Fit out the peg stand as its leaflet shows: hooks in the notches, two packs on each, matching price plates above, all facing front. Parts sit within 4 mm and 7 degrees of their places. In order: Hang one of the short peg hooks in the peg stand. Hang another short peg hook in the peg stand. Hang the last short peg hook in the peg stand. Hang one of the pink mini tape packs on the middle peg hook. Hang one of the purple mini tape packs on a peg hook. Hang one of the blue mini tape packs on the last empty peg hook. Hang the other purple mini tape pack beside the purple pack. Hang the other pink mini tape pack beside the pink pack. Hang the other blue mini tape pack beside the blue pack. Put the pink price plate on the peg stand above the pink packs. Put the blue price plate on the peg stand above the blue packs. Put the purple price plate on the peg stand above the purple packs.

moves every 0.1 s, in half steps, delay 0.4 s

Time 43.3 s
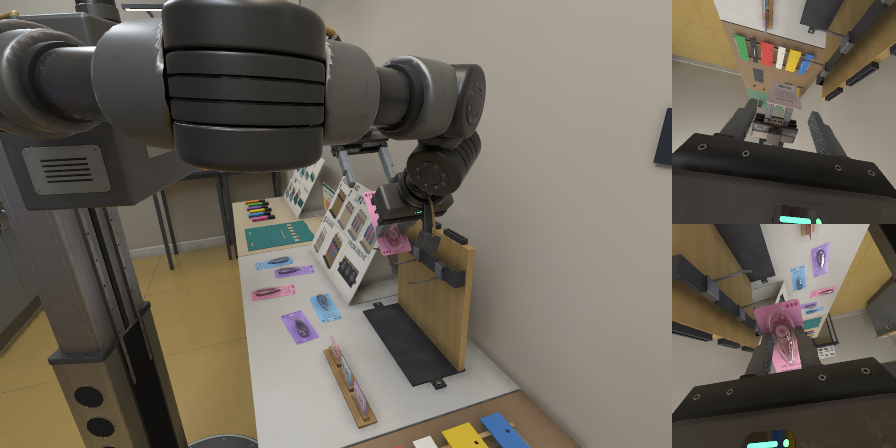C521 R522560401480571568404500472031e486499316 L517542419520571432596500529072e493501526

L500502498498500498495
L504514484
L509530470
L513536462500500500496
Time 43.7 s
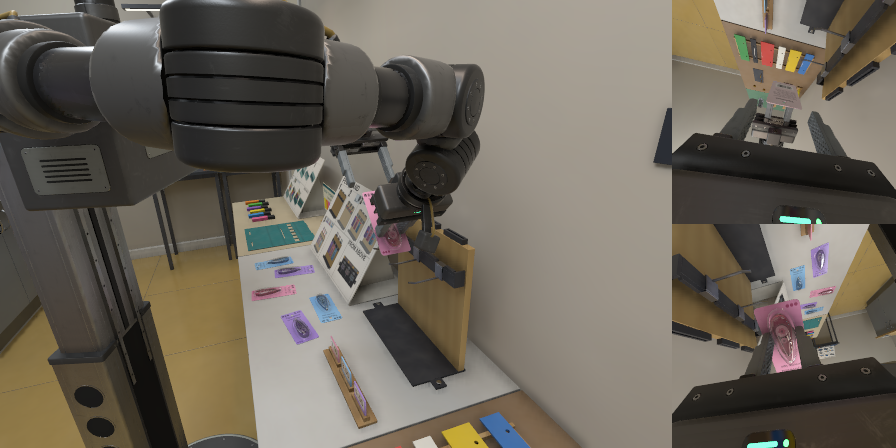C521 R522560401480571568404500472031e486499316 L517542419520571433596500529072e493501526

L513534466
L506522480500500500496
L500508492
L498500502500500500496
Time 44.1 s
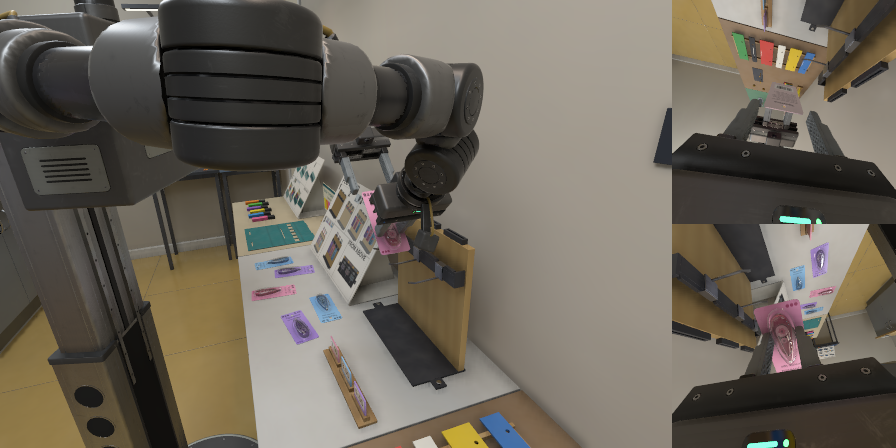C521 R522560401480571568404500472031e486499316 L518545415520570432596500528063e493503523

hold
L500500502500500500496
hold
L500500498500498500496
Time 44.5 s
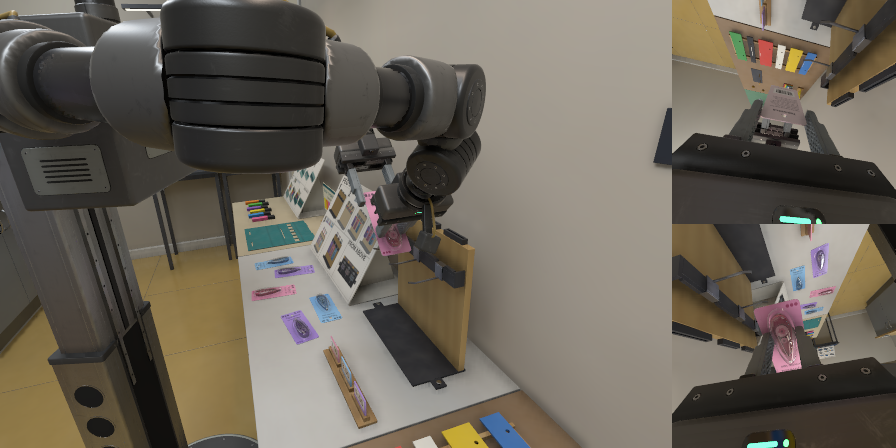C521 R522560401480571568404500472031e486499316 L519549412520570432596500528057e494507519

hold
hold
hold
R500500500500500500519 L500500502500500500505
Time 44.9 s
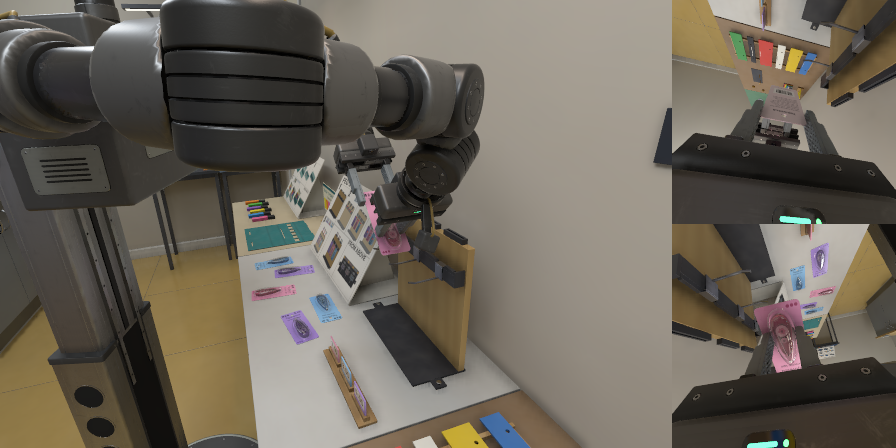C521 R522560401480571568404500472031e486499316 L519549412520570432596500528057e494507519

hold
R500500500
L500500500
hold
hold
